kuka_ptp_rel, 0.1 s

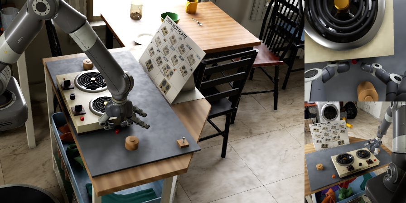R joints 24 29 -6 115 13 48 -51, 510 -173 908, 9 22 -97, 98 -19 5, 23, tips 0 -24 158, 30 125 157, 0 22 161, -30 122 159. Torso joints 763. Base. Camera -41 -1405 2050, 40 70 -59, 89 -45 8

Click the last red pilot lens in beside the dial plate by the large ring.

PTP_REL {A1 0.07, A2 0.26, A3 0.09, A4 0.04, A5 0.23, A6 -0.35, A7 -0.07}
GRIP(23.1)
